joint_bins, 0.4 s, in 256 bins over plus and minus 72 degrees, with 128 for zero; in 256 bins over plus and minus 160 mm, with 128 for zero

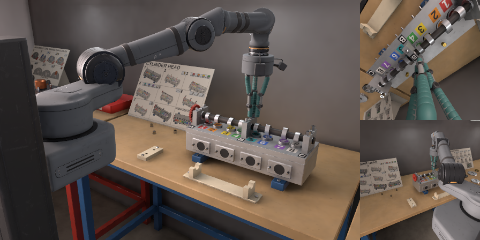R joints -14 41 67 26 -34 106 119, 666 -199 1006, -1 0 -100, 1 100 0, 12. Torso joints 822. Base. Camera -322 -613 1359, 76 56 -34, 59 -80 0

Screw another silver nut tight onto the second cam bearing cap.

130 126 131 121 126 134 169 53 128 128 128 128
